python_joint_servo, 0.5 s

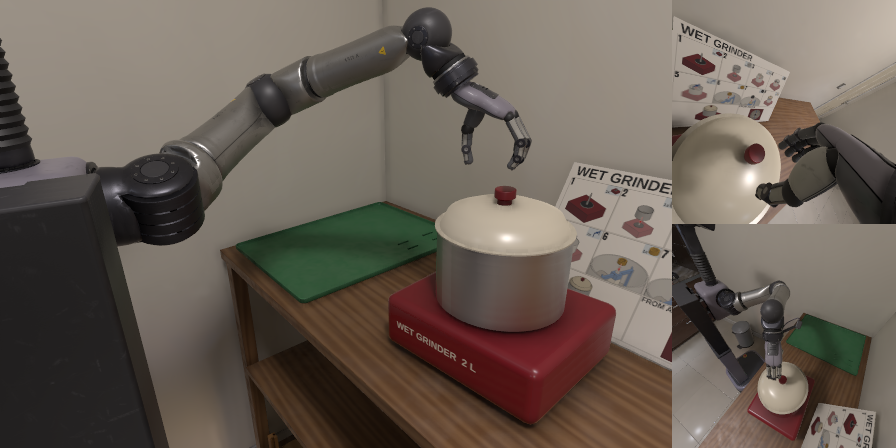R joints 112 38 -123 94 75 -70 -5, 0 -630 351, 1 -1 -100, -70 -71 0, 50, tips 12 8 105, 18 71 106, 3 71 105, -11 71 102. Torso joints 821. Base. Camera -568 -209 532, 89 -27 -38, -31 -95 -6
arm.servo_j([1.960, 0.662, -2.148, 1.647, 1.302, -1.220, -0.096])
arm.gripper.move(0.050)
arm.move_thumb(0.012, 0.008, 0.105)
arm.move_index(0.018, 0.071, 0.106)
arm.move_middle(0.003, 0.071, 0.105)
arm.move_ring(-0.011, 0.071, 0.102)
torso.move(0.821)
base.move(0.000, 0.000, 0.000)

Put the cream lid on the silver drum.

arm.servo_j([1.948, 0.526, -2.243, 1.835, 1.243, -1.287, -0.196])
arm.gripper.move(0.051)
